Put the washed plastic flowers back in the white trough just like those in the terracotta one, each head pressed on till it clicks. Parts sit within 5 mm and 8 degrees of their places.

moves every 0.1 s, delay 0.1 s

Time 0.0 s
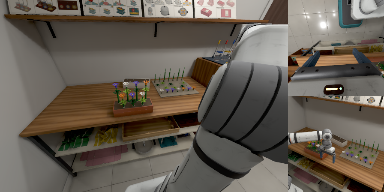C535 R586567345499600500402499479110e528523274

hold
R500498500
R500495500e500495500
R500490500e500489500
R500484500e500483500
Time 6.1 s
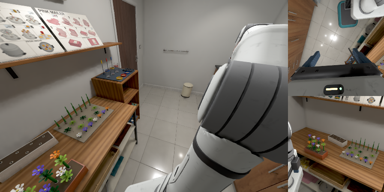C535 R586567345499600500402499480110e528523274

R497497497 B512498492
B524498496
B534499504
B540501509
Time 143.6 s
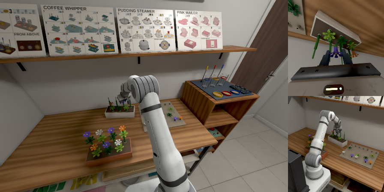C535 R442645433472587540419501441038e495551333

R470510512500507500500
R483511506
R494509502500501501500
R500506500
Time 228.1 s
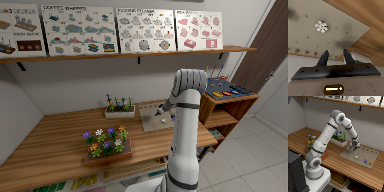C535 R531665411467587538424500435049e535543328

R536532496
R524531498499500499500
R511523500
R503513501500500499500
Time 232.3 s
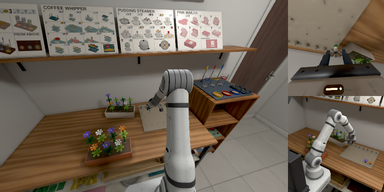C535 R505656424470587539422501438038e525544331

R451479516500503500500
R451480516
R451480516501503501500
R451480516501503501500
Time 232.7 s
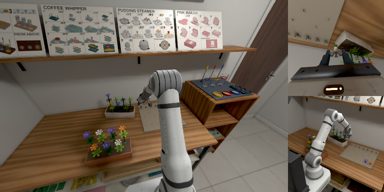C535 R485648430471587540419501441038e515544331

R451480515500503500500
R451480515500502500500
R451480516500503500500
R452480516
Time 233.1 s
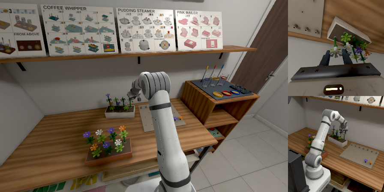C535 R464640437473587541417501444038e506547332

R451480516501502500500
R450482516501502501500
R450484515501502501500
R450488516500502500500
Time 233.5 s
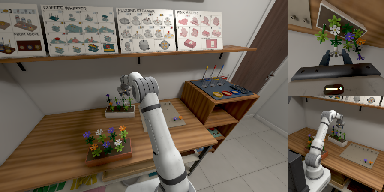C535 R444632444475587542415501447038e496554336

R451492516
R459502513500501500500
R470510510
R484512505501500501500
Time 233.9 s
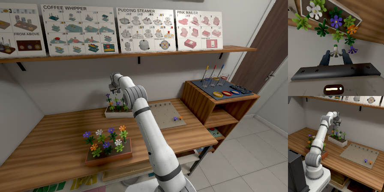C535 R425631450476587542414501449038e485568343

R494509502
R499505500
R500503500
R500503500
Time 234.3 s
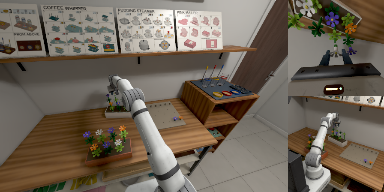C535 R422634451475587543414501449038e482573345

hold
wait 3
R500500500
R500502500
R500503501500501500500
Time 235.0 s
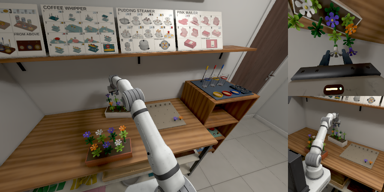C535 R422635451475587543414501449038e482573345

R501504501
R501504501
R501505500
R500504500
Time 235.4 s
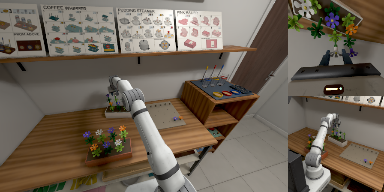C535 R422636451476587543414501449038e481573345

R500504500
R500503500
hold
hold
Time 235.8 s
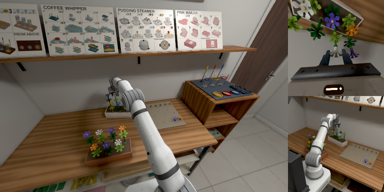C535 R422638451476587543414501449038e481574345

hold
R500501500
R500503500
R500505500
R500507500
R500508500
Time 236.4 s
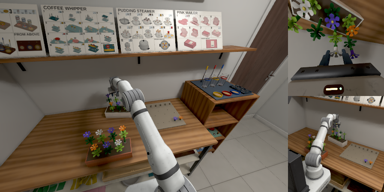C535 R422639451475587544414501449038e481574345

R500509500
R500510500
R500512500
R500513500
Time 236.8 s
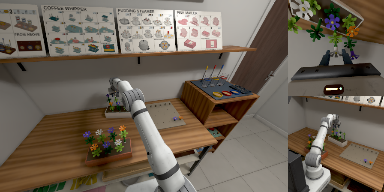C535 R422640452475586544414501449038e481574346

R500511500
hold
R499501501500500500500
R499501501499500499500
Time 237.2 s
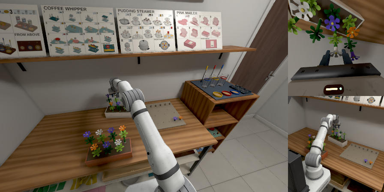C535 R422640452475586544414501449038e481574346

hold
R500502500
hold
hold
R500500500
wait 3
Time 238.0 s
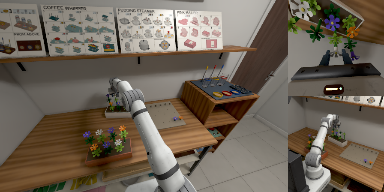C535 R422640451476587544414501449038e481574345

hold
R500500500500500500511
hold
hold
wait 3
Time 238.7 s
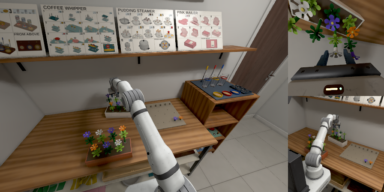C535 R422640451476587543414501449049e481574345

R501497499
R502492497499500500500
R504481495
R505467495
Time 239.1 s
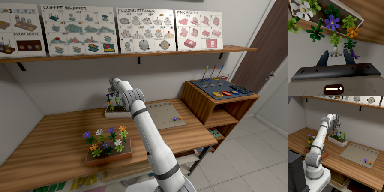C535 R423640451476587543414501449049e482573345

R509460493
R517465490500499500500
R529478486
R540493482500499500500
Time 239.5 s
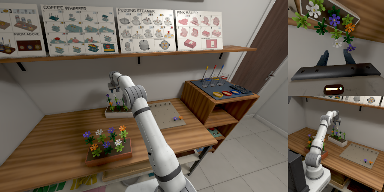C535 R427625448475587543414501449049e485565341

R546506479500499500500
R548513478499498500500
R549516480499498500500
R549518483500498500500
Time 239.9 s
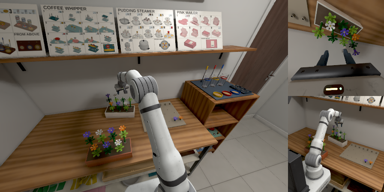C535 R445626440474587542415501447049e496551333

R550518484500498500500
R550518485499498500500
R551518486499498499500
R551519488499498499500
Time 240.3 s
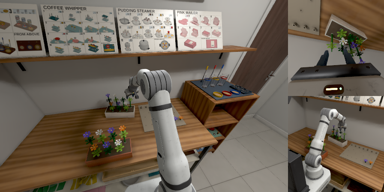C535 R463632434473587542416500445049e506543327

R550520488500498500500
R550519489500498500500
R551519489499498500500
R551519491499498500500
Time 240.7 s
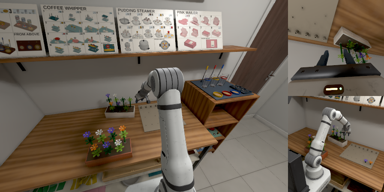C535 R486641428471587541418500442049e515541326

R551520491500498499500
R551520491500497499500
R551519491
R552520492499498500500
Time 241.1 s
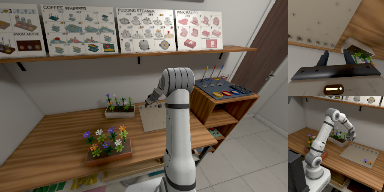C535 R508649424470587539420500439049e525541327

R551520492499498500500
R551520493500498500500
R551520493500498500500
R552520493
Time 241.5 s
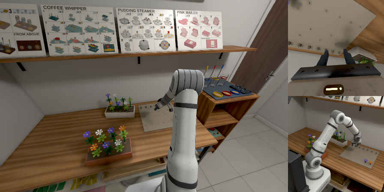C535 R529658421469587538422499437049e535544330

R552520493500498499500
R551520493
R550521494500499500500
R549523494499499500500
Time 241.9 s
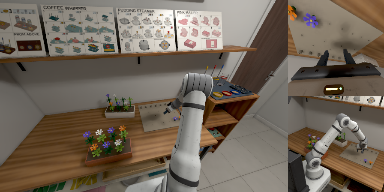C535 R551666418468587537424500435049e547549333

R547524495
R539523496
R528520498
R514515500
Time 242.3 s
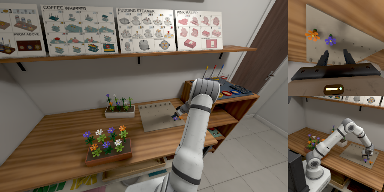C535 R570676416467587536425499434049e559557337

R504510501
R501505501
hold
R500501500
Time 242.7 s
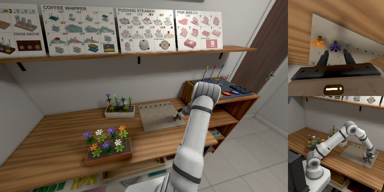C535 R573681416467587536425499434049e562561339

R500500500500499500500
hold
hold
R498503501501500500500
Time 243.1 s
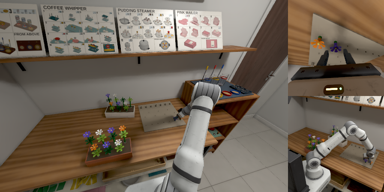C535 R574681416467587536425499434049e562561339

R496507503
R496511503501500500500
R498513503
R499512501
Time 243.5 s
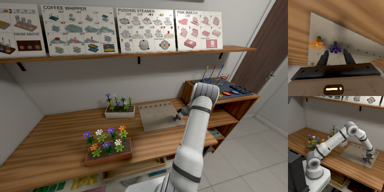C535 R573683417467587537425500434049e562563340

R500508501
R500503500
hold
hold
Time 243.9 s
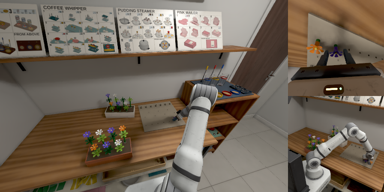C535 R572687417467587537425500434049e563565342

R500500500500500500460
R500500500500500500460
R500500500500500500460
R500500500500500500460
R499500500500500500490
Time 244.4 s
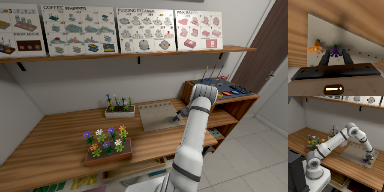C535 R572687417467587537425500434040e563565342

R499500500500500500490
R500500500500500500490
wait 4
R500492500
R498482500
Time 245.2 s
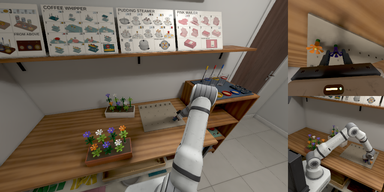C535 R572687417467587537425500434038e563565342

R491470502
R481463504
R468462508500501500500
R458466510
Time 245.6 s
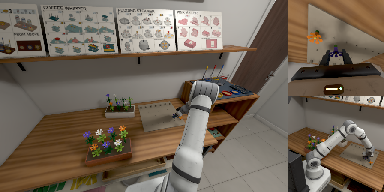C535 R568676418467587537425500434038e558559338

R452471512500501500500
R450474513500502500500
R448476513
R447478513501502501500
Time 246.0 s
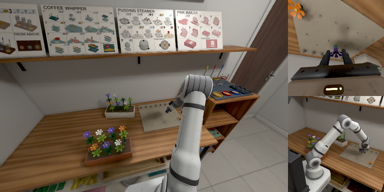C535 R550664423469587538424501435038e546550335

R447479514501503500500
R447480513500503500500
R447480513500502500500
R448480513500502501500
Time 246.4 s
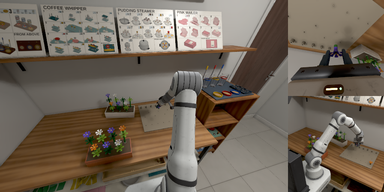C535 R527655429470587539421501438038e534546333

R448480514501503500500
R447480513500503500500
R446480513500503500500
R447480513
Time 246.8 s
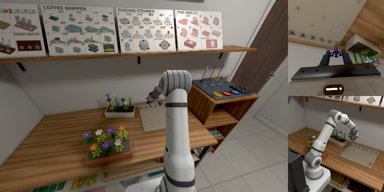C535 R505647434472587541419501442038e523545332

R447481513500502501500
R448481514501503501500
R448480514501503500500
R447480513500502500500
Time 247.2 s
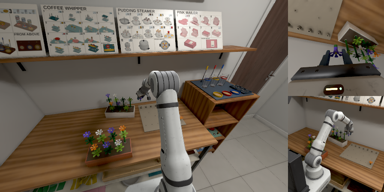C535 R483639440473587542417501445038e513547333

R446482513500502500500
R446484514500502500500
R446487513501502500500
R447492513501502501500
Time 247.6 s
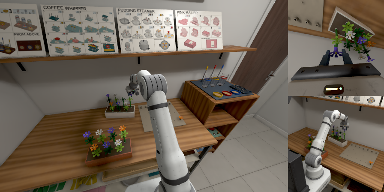C535 R461631446475587542415501447038e502552336

R454501511
R465510509
R480512505500500500500
R493510502
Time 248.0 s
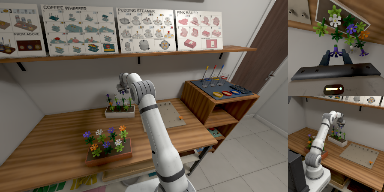C535 R442631450476587543414501449038e493561341

R499506500
R500505499
hold
R500501500
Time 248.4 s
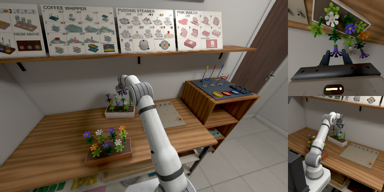C535 R440635451476587543414501449038e491563343

hold
hold
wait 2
R501501500
R501502501
